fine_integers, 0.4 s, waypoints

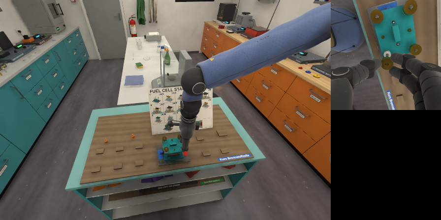R 537 -130 161, 1 0 -100, 98 -22 1, 16, tips 0 -20 177, 15 18 177, -15 17 178. Base. Head -4 42. Camera 140 -10 754, 74 -4 -67, -6 -100 0
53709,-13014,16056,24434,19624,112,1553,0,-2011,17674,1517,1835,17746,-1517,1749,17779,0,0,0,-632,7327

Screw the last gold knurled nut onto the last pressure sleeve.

53563,-13735,16241,24433,19619,100,28,0,-1469,17474,1517,1441,17592,-1517,1231,17644,-2,3,4,-657,7327
